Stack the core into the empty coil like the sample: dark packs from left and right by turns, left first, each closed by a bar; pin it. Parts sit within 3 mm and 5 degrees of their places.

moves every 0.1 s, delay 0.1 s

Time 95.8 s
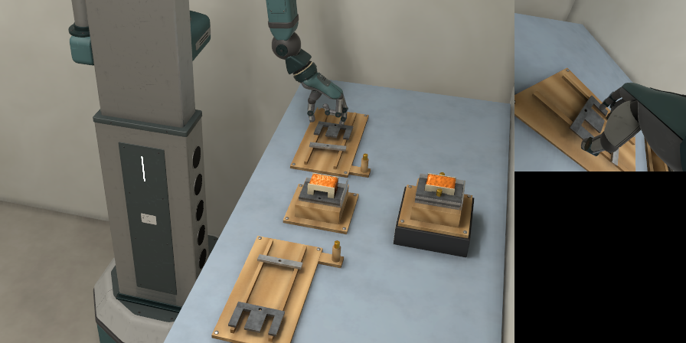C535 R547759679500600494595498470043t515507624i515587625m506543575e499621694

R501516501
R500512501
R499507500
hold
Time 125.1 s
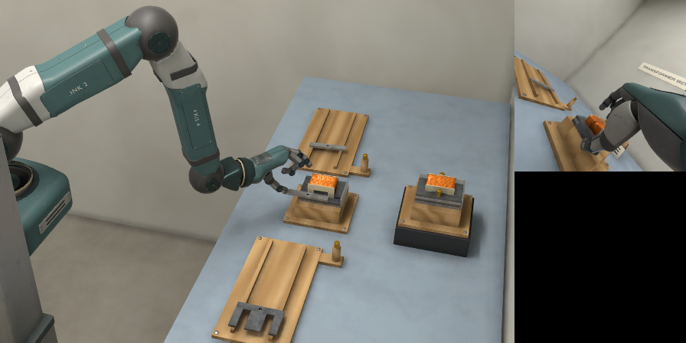C535 R521747599561574527568433530044t515506624i515587626m506543574e450642563

R512500496
R512500496
R511500497500501500500
R507499498
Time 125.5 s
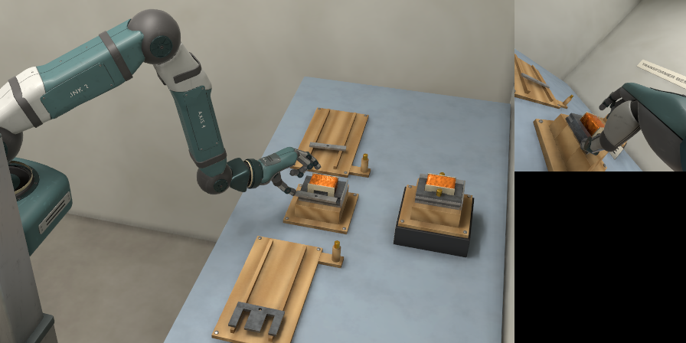C535 R526747597562574526568433529044t515506624i515587626m506543574e451643561

R502499498
R495498492500501500500
R493497485500502500500
R504497479500504500500
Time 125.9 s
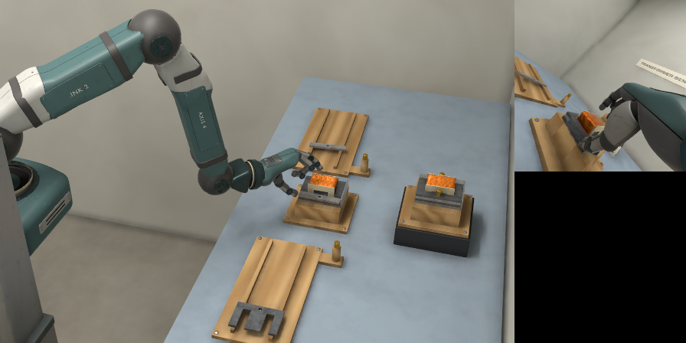C535 R526747595562574525569433528044t515506624i515587626m506543574e451643560

R518500478500505500500
R528502483500505500500
R530502489
R522501498
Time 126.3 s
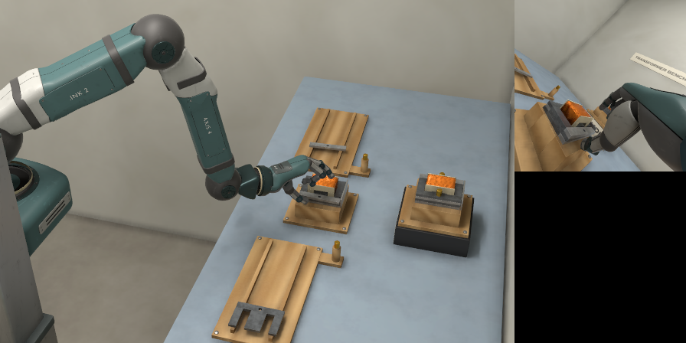C535 R535747586564574521570433523044t515506624i515587626m506543574e454644555

R512501504
R505501507
R503500506500499500500
R502500504
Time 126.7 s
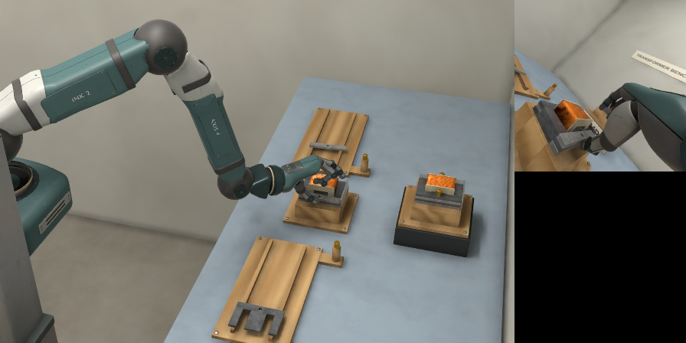C535 R538747588563574521570433524044t515506624i515587626m506543574e454646556

R501500503
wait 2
Rt502501500
Rt503501500
R500498500
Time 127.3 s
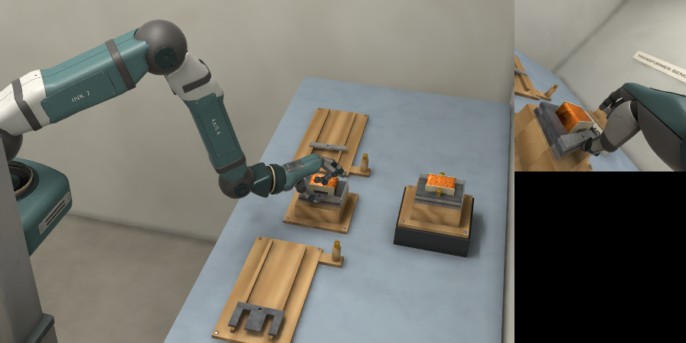C535 R538747589563574522570433524044t513506624i515587626m506543574e454646556

R498489496t503502500
R494478491500501500500t503502500
R488467484500502500500
R484463477500503499500t499500500
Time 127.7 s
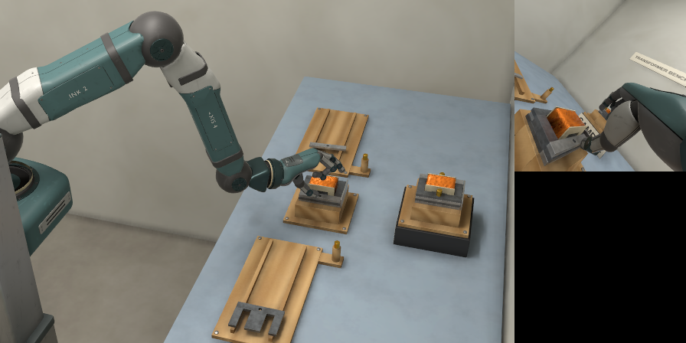C535 R537741587564574521570433524043t516507624i515587626m506543574e453641555

R479476462500505499500t499499500
R475493449500508499500
R473504441501509500500
R472507440501510500500
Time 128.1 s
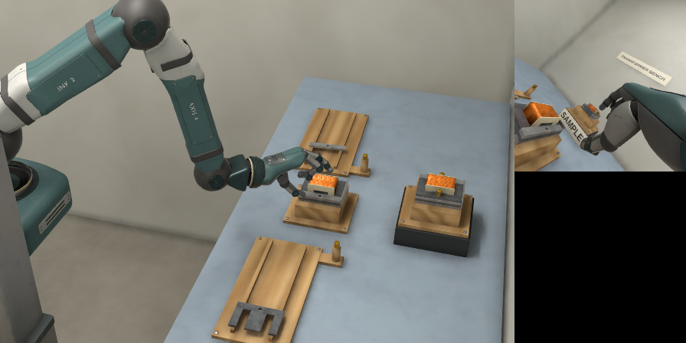C535 R527733570566573516571432517043t515507624i515587626m506543574e448630548

R472507440500511499500
R473507439499511499500
R473507438500512499500
R473507439500513499500
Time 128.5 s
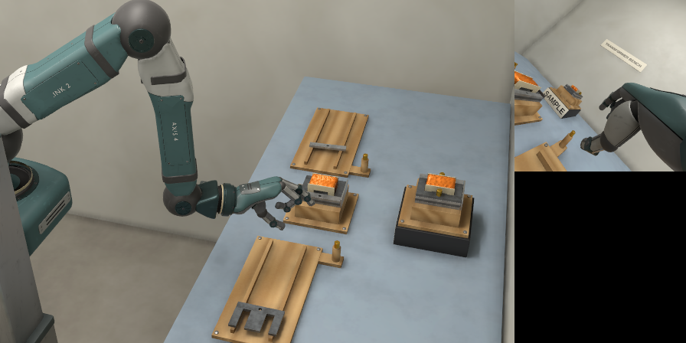C535 R515736546569573506572431506043t515507624i515587626m506543574e449629538

R472507439500513499500
R472507439499514499500
R473507439499515499500
R474507440500515499500
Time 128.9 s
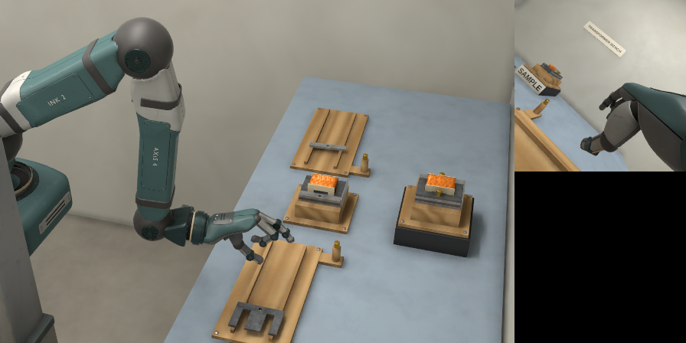C535 R502738519569571491571430491044t515507624i515587626m506543574e451632521

R476506448500513499500
R481504458499511500500
R487503471499508500500
R492502482
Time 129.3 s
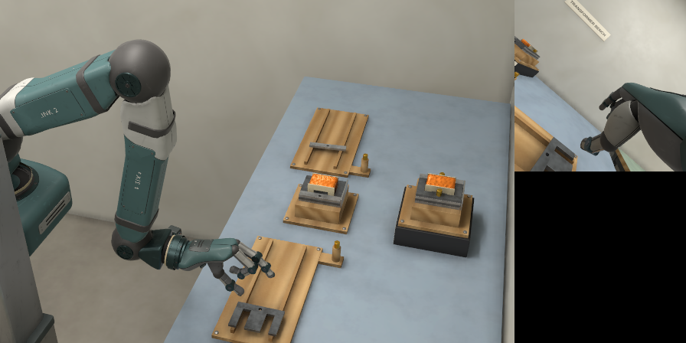C535 R494740502568571481568429481044t515507624i515587626m506543574e451635511

R496501491500502500500
R498501495500501500500
hold
hold
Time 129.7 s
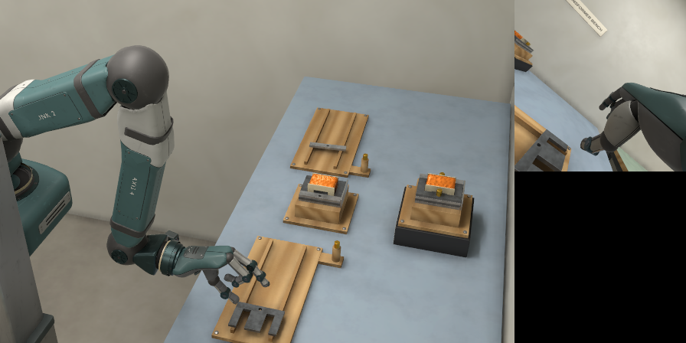C535 R492740499567571479568429479044t515507624i515587626m506543574e451636508

hold
R502499501492497509500
R504499503485494519500
R505499504480491525500
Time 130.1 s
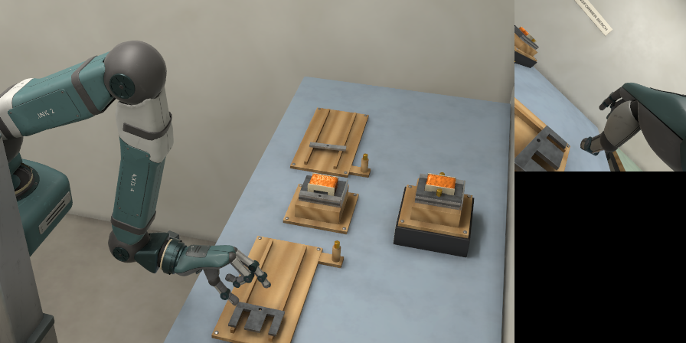C535 R493741499559576474577437489044t515507624i515587626m506543574e447630510

R505500504479488526500
R506500504479486527500
R505500504480484526500
R505501505481482526500
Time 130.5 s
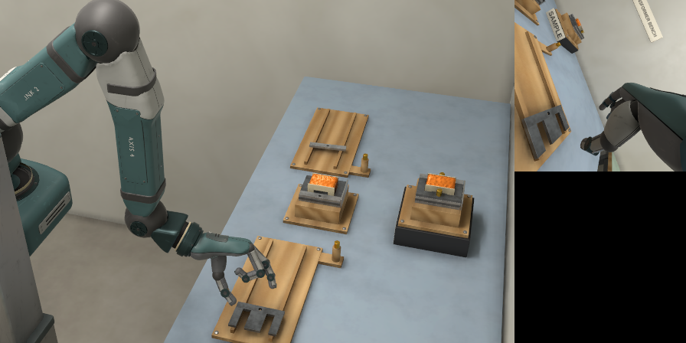C535 R494741499535584458594471519044t515507624i515587626m506543574e438616515

R504502505482481525500
R504502504483479525500
R504502504484478525500
R504502504485476524500
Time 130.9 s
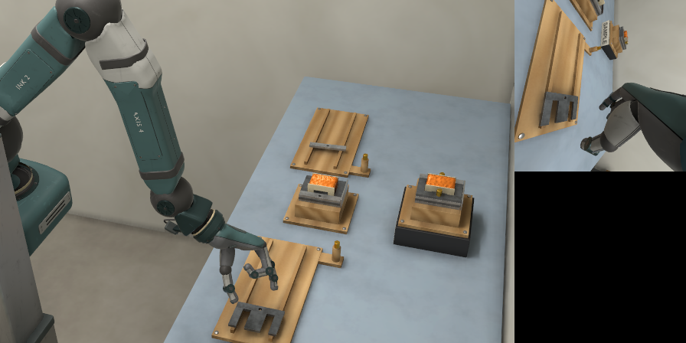C535 R495742500520582446589508546044t515507624i515587626m506543574e433611518

R503501504487475523500
R503502504488474523500
R503502504490473523500
R502502503491473522500
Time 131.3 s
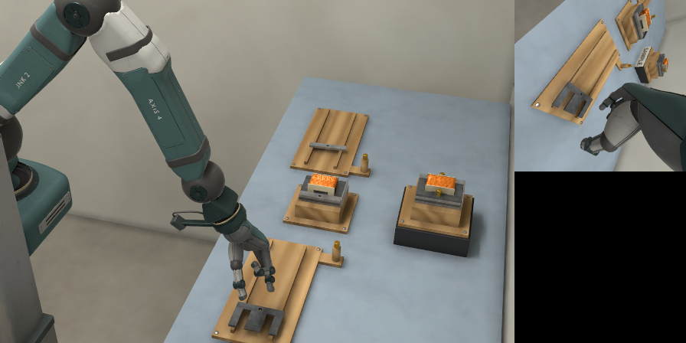C535 R497742501515576437553547570044t515507624i515587626m506543574e433611521

R502502502493472522500
R502502502495471522500
R503502502497471521500
R502501501499471521500
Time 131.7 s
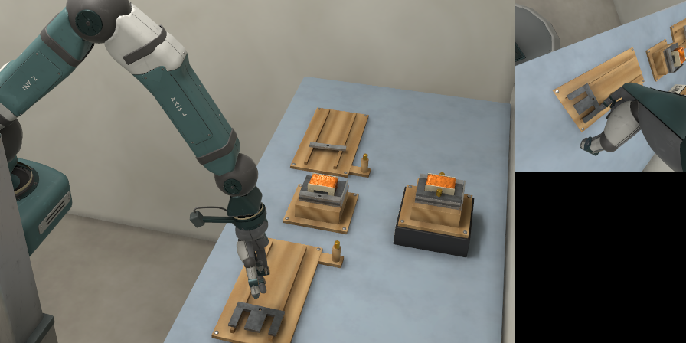C535 R498743502517576437510562578044t515507624i515587626m506543574e436614521

R502501501501470521500
R502501500503470521500
R503503500505470520500
R503506500507471520500
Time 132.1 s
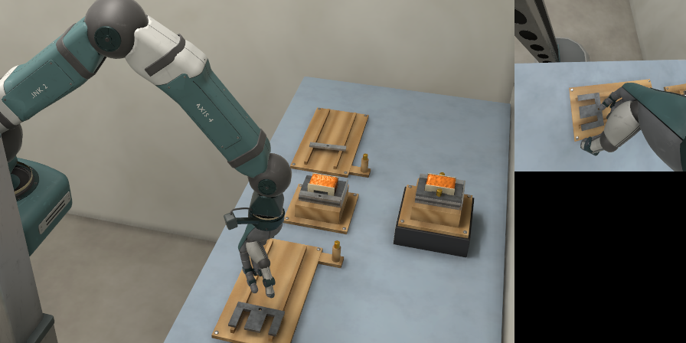C535 R499744503518584449453553571044t515507624i515587626m506543574e444622520

R503509500509472520500
R504513500512472520500
R505518500514473520500
R504521500515475518500
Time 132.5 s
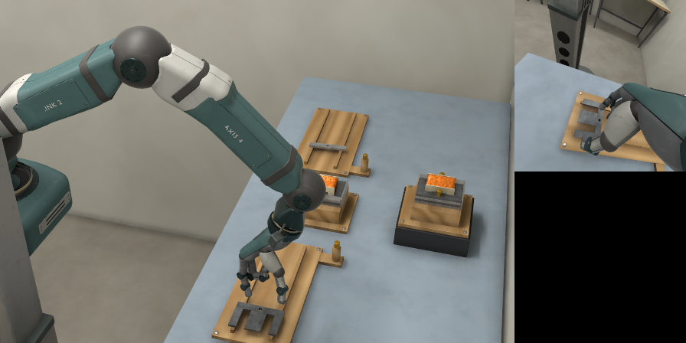C535 R500748503511594468420528553044t515507624i515587626m506543574e451632519

R504522500515479515500
R503516501511486511500
R501511501507491507500
R501505501504495503500
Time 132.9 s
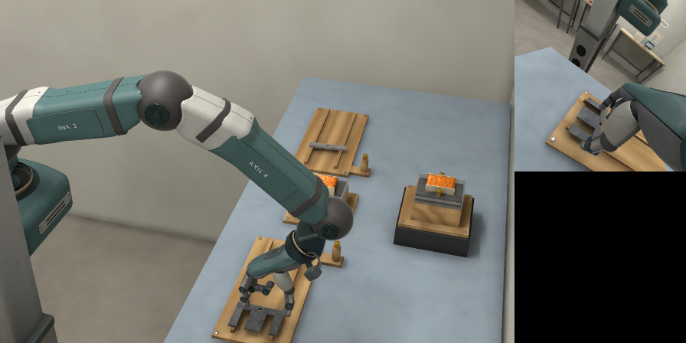C535 R501756504498599487406502533044t515507624i515587626m506543574e459651517

R500503500502498501500
hold
R500501500500500500500
hold
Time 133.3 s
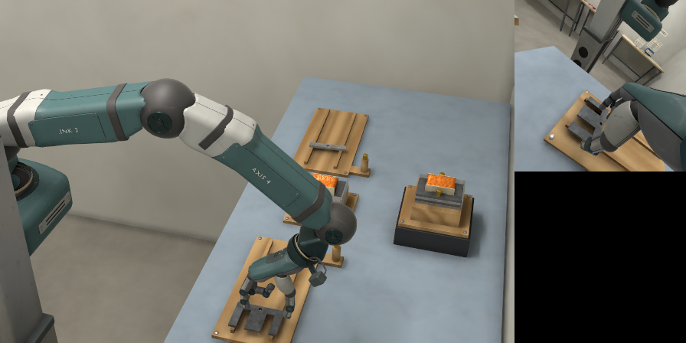C535 R501757504496599490405500530044t515507624i515587626m506543574e460654516

hold
hold
R500506501
R500513501
R500515500
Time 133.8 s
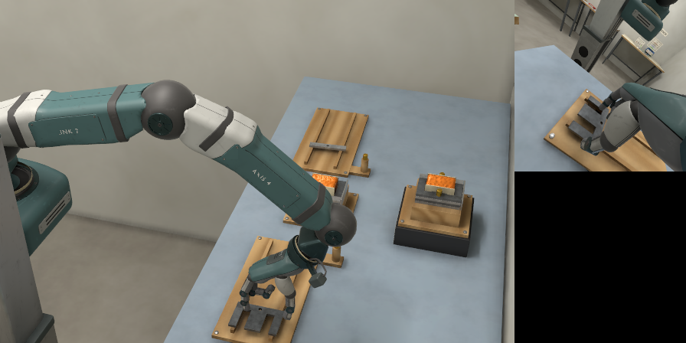C535 R501759504496599490405500530044t515507624i515587626m506543574e460655516

R500512500
R500507500500500500500
hold
hold
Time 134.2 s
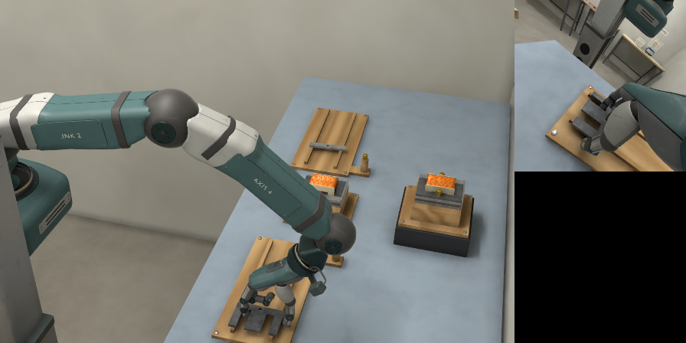C535 R501763504496599490405499530044t515507624i515588626m506543574e461659516

Rt500505500i501501500
Ri500501500
Rt500505500
Rt500501500i500499500
Rt500506500i501492500m500500499
Rt500513499i501485500m500500497
Rt501518498i501481499
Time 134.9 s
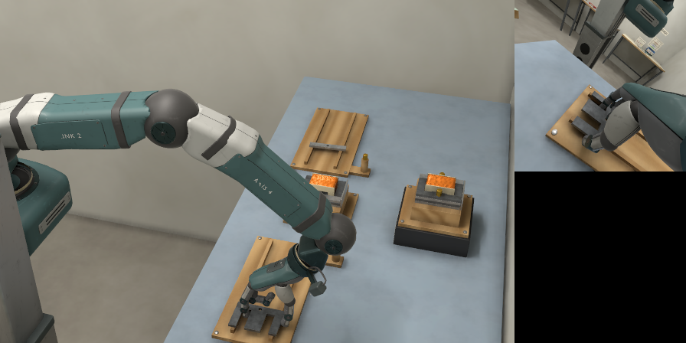C535 R501763504496599490405499530039t516512624i515587626m506543574e461659516

Ri501483499m500500497
Rt501519498i501482499m500500497
Rm500500497
Ri501481498m500500497
R500498500m501500497
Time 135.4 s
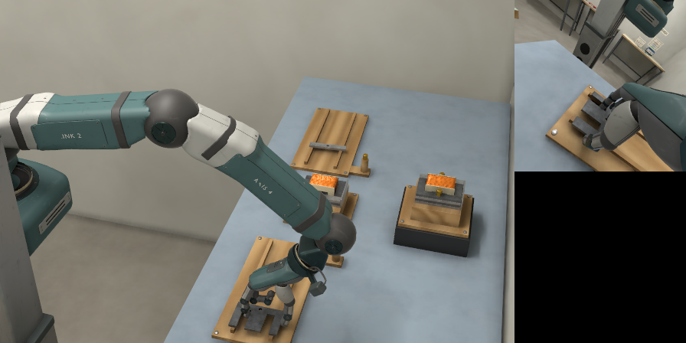C535 R501763504496599490405499530037t515513624i515586626m506543569e461659516

R500489500
R500476500m500500497
R499462500498503499500
R498455501494507497500m500500497
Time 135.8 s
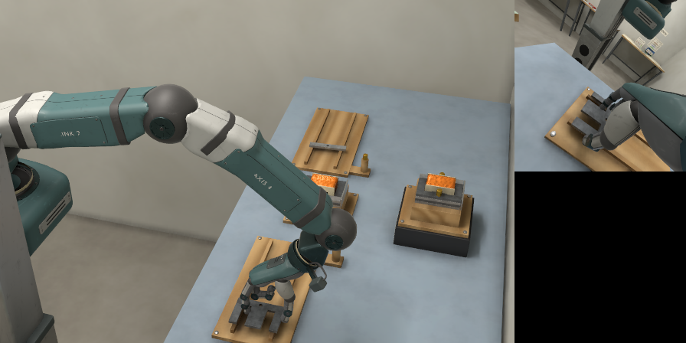C535 R502759504496599490405500530037t515512625i515585625m507543566e460656516

R498465501488515494500
R498482502483522491500
R499495502482527489500m500502499
R499498501483528488500
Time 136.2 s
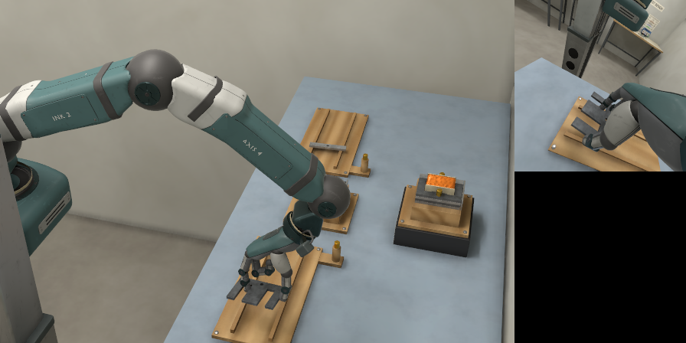C535 R501746504501597475413514547037t515512625i515585625m507543563e455641518

R498499500484530488500
R498499500486531487500
R499500499488531487500
R500500499490532487500
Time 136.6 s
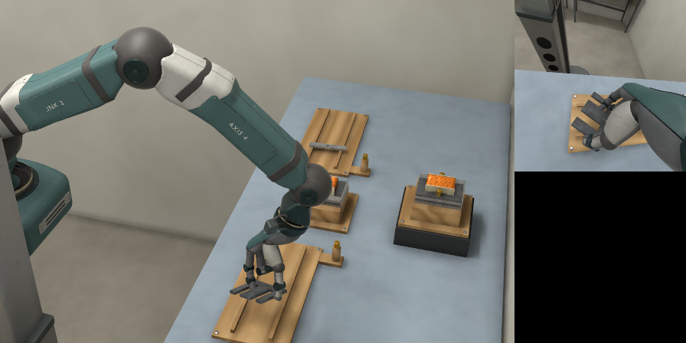C535 R501745504501586450449544574038t515512625i515586625m507545563e450631520

R500500498491532487500
R500499498493532487500
R500498498494533487500
R500499498496533487500
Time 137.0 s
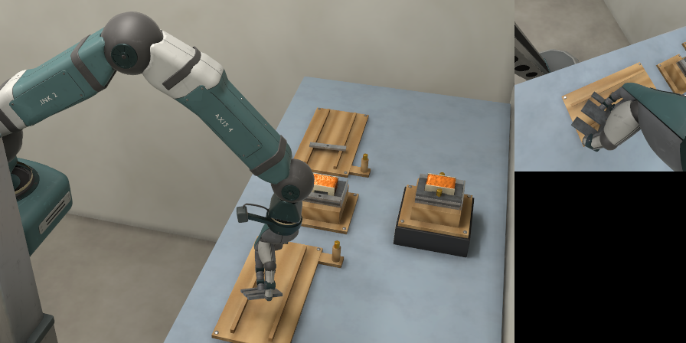C535 R500745503490580441496559581038t515512625i515586625m507545563e446625520

R499499498497533486500
R500498498499533486500
R500498498500533486500
R500498498502532486500
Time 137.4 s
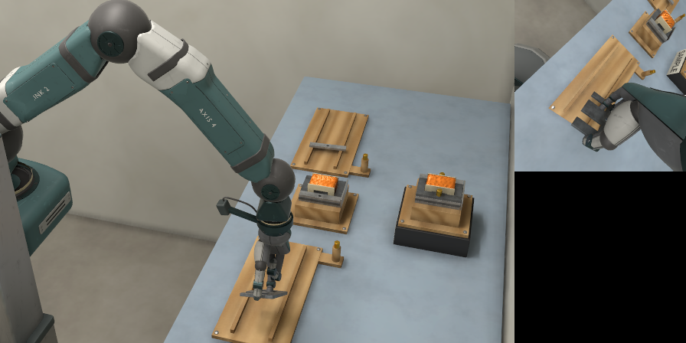C535 R500745502480581445539558571038t515512625i515586625m507545563e443621519

R499498498503532486500
R499498498505532486500
R499498497506532485500
R498498497507532485500
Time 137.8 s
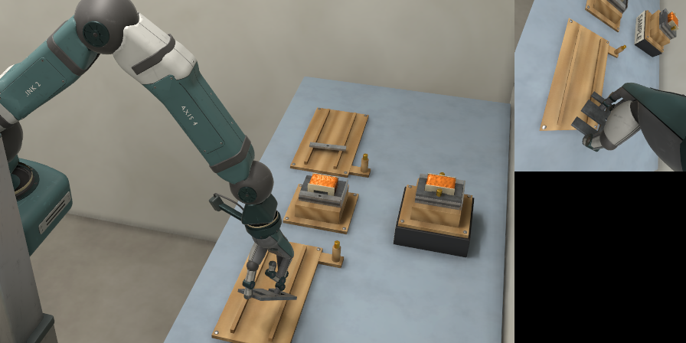C535 R500744502474587459577544545038t515512625i515586625m507545563e439616518

R498498497508531484500
R498498497509531484500
R497498497511530484500
R496498496512529484500
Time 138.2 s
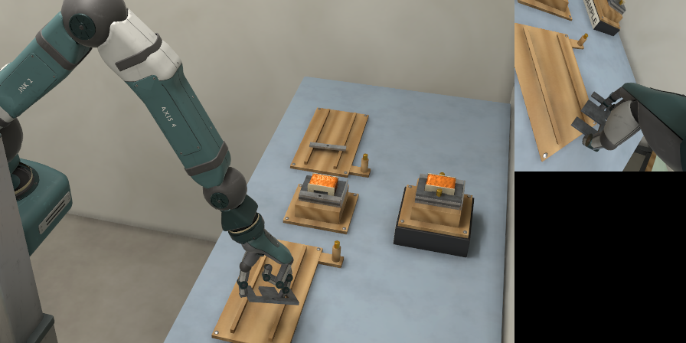C535 R499744501483597483598518503038t515512625i515586625m507545563e434612516

R497498496511525485500
R497499497510520487500
R498500498506512492500
R499500499
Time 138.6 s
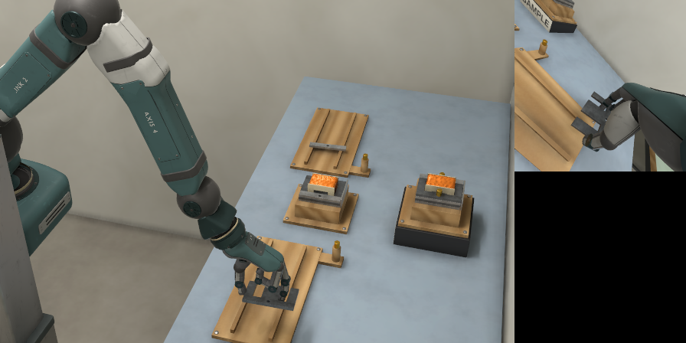C535 R499744501499600500597501474038t515512625i515586625m507545563e433612515

hold
hold
B503500500
B511500500
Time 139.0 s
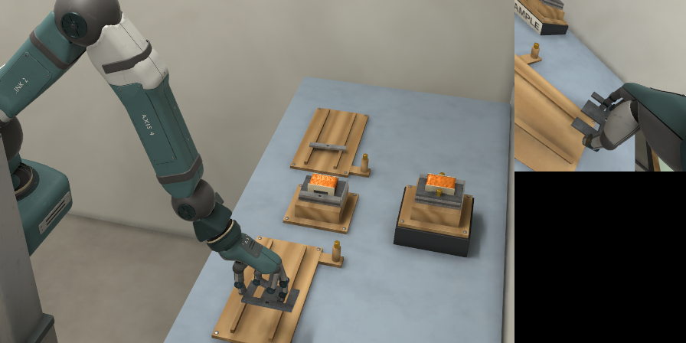C535 R498744501501600502595499470038t515512625i515586625m507545563e433612515

B522500500
B534500500
B545500500
B554500500
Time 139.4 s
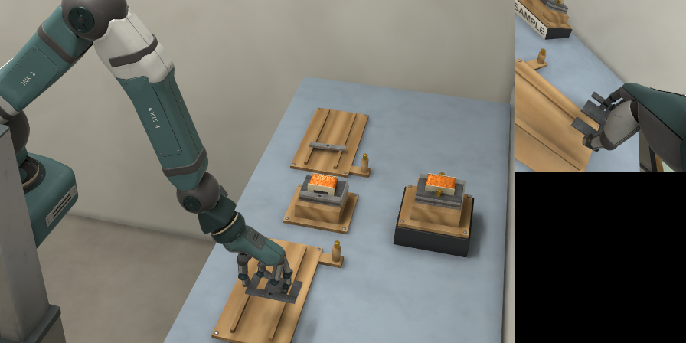C535 R501744508501600502595499470038t515512625i515586625m507545563e436612523

B561500500
B566500500
B568500500
B568500500
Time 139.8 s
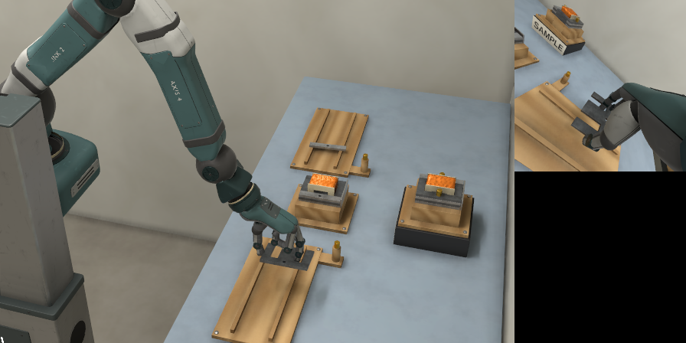C535 R510744535501600502596499470038t515512625i515586625m507545563e446612553

B565500500
B562500499
B555500499
R500499500 B546500500
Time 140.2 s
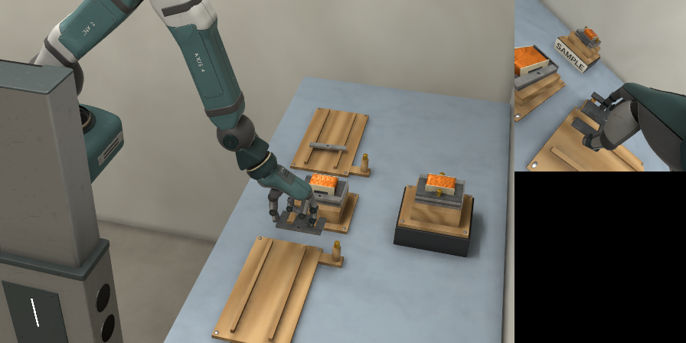C535 R517744558501600502595499470038t515512625i515586625m507545563e452612572

B536500500
B524500500
B512500500
hold
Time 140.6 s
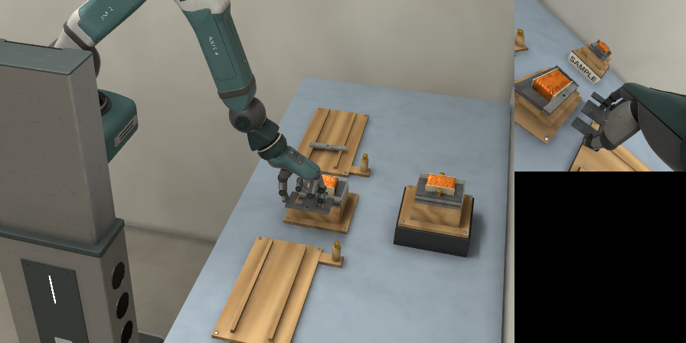C535 R522744573501600501595499470038t515512625i515586625m507545563e457612587

hold
hold
hold
hold
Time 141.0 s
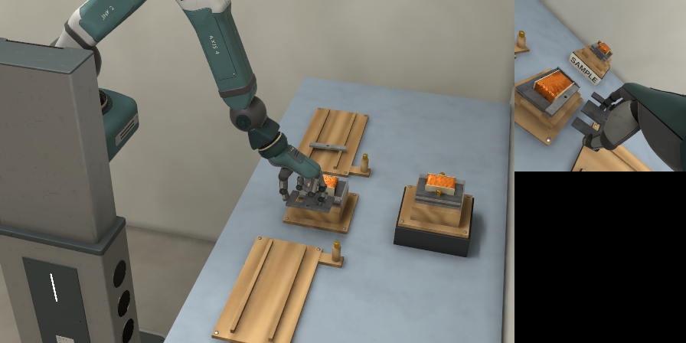C535 R522744573501600502595499470038t515512625i515586625m507545563e457612588

hold
hold
hold
R503506506501500499500
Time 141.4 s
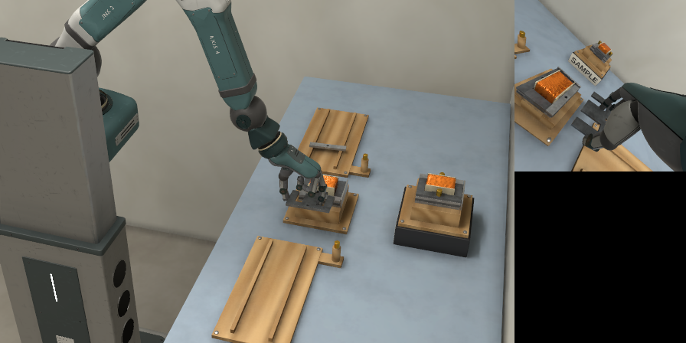C535 R522744573501600502595499470038t515512625i515586625m507545563e457612588

R506513512502501499500
R507515514503501499500
R506512512
R503508508501500500500
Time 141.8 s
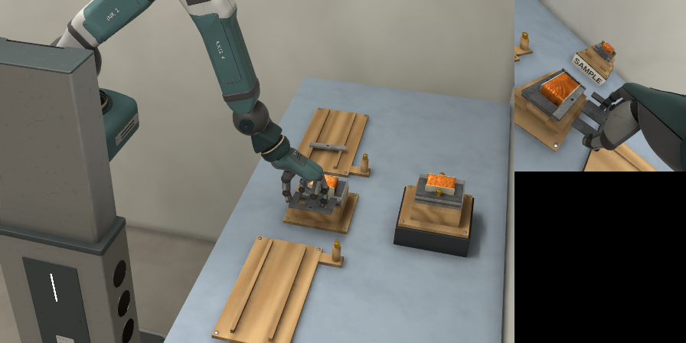C535 R525748577502600504595499470038t515512625i515586625m507545563e461615589

R502504505501500500500
R502502503
R501501502
R500500501500500499500
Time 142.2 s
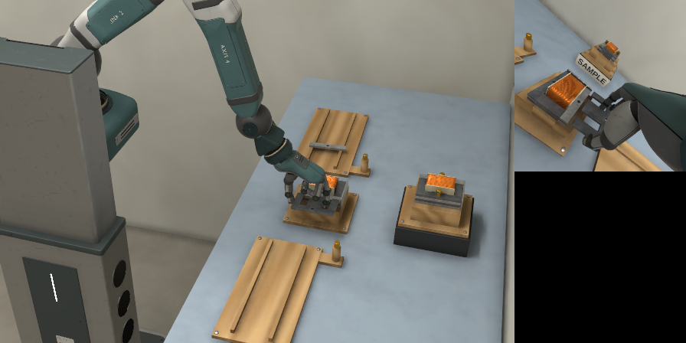C535 R526751579502600506595500470038t515512625i515586625m507545563e463618589

hold
hold
hold
hold
R501500504501500500500
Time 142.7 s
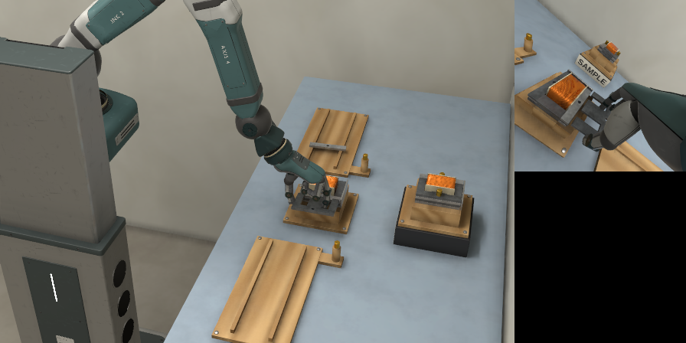C535 R526751580503600506595499469038t515512625i515586625m507545563e463618589

R502500507502500501500
R502500509
R503500510502500500500
R503501510502500499500
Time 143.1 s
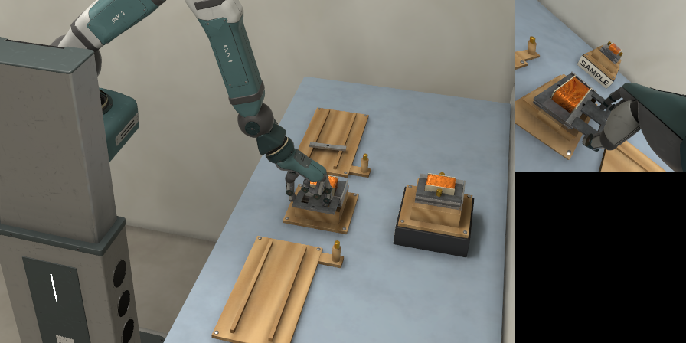C535 R527752583502600508595501469038t515512625i515586625m507545563e464618590

R502500509
R502500508501500499500
R502500507501500499500
R501500505
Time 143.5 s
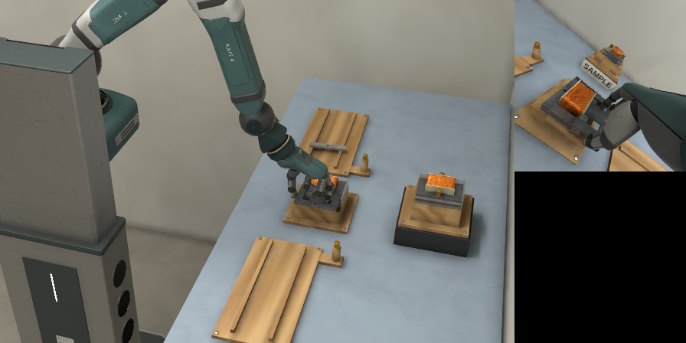C535 R528752586503599510595500469038t515512625i515586625m507545563e465619592

R501499503501500500500
R500499502
hold
hold
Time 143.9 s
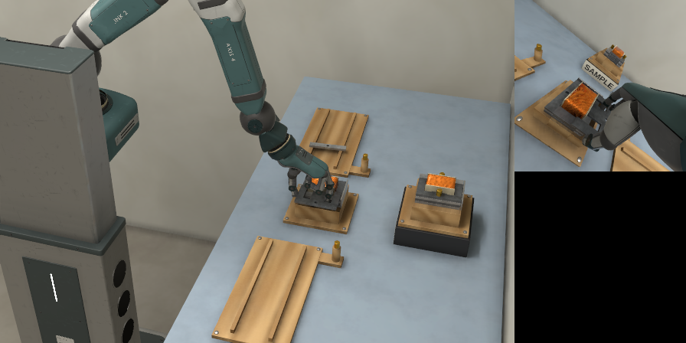C535 R528752587503599511595500469038t515512625i515586625m507545563e465619593

hold
Rt501510499i501491500
R499500500t499500500i500499500
Rt500498500i500502500
R499498500t500497500i500502500
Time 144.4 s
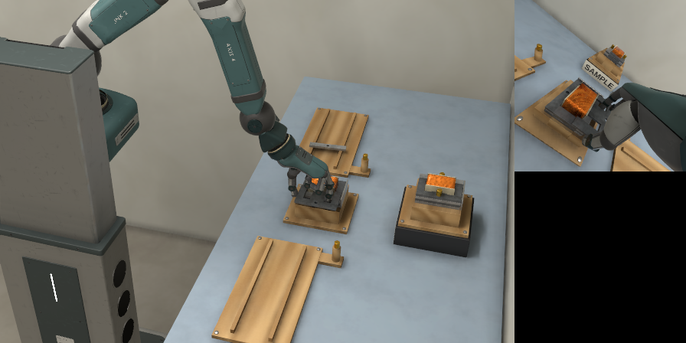C535 R528752587503599511595500469040t515512625i515587625m507545563e465619593

R499491499500500499500
R500484496499500496500
R502484490495499487500t500497500m500499502
R503488485491498477500i500498500m500499505
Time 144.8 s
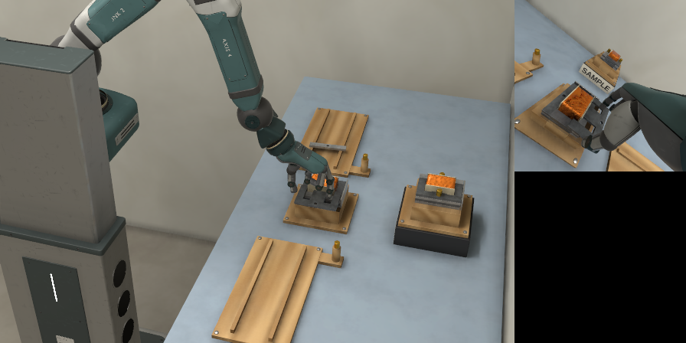C535 R529747585511599508595492470043t515509625i515589625m507545563e462616592

R504491482488498472500m500500506
R505493481487499470500m500500506
R506496482486499470500m500500506
R507500485487500471500m500499505
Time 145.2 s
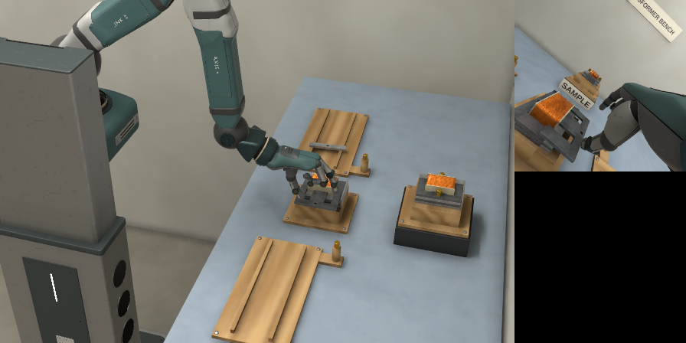C535 R532743578545589493586455476044t515507625i515587625m507545569e466621589

R508506493491500477500
R508511501495499484500m500499502
R507509508498498492500
R504504511499497497500
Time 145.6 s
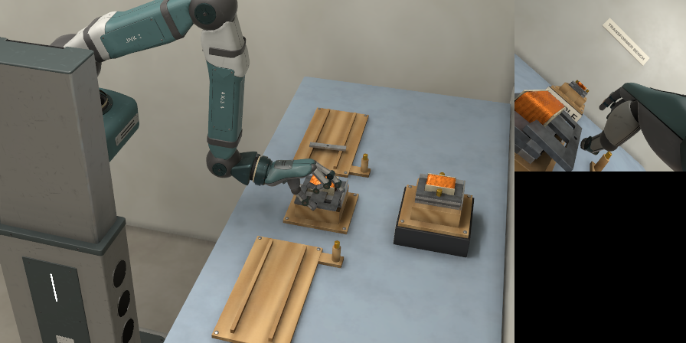C535 R536746576568571484570430484043t515507625i515587625m507543574e478639586

R503500513500497499500
R503500513500497500500
R504500512500497500500
R504500512500497500500
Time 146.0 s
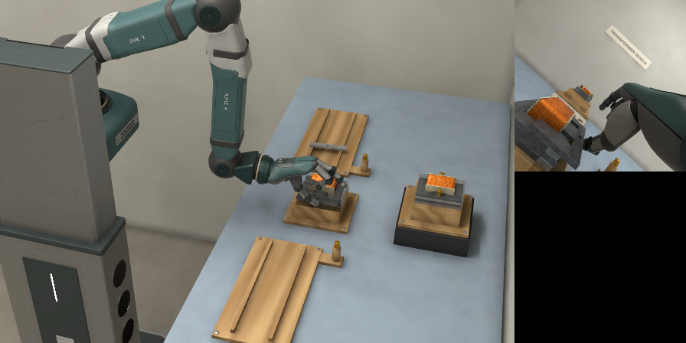C535 R537746581569571486570430487043t514507625i515587625m507543574e478640588

R503500511t502499500
R503500510500498500500
R502500507
R501500505500499500500
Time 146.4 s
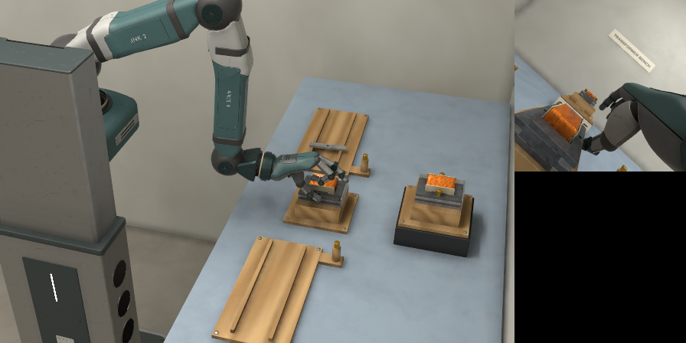C535 R539746585570571489570429489043t515507624i515587625m507543574e479640591

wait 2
Rt504499500
hold
R499499499t505499500
R497491496501501500500
